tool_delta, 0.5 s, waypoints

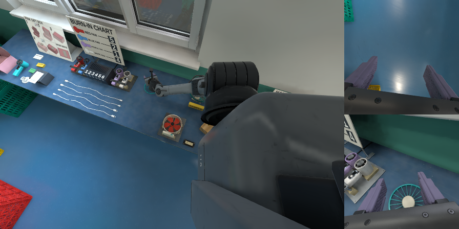R -183 851 662, -30 53 79, 93 0 36, 64. L -192 818 -402, -13 99 3, 50 4 86, 94. Base. Head -86 69. Camera 1016, 0 93 36, 100 0 0

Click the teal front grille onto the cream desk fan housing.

R490500506500500500500 L498501512500500500500 B500500500
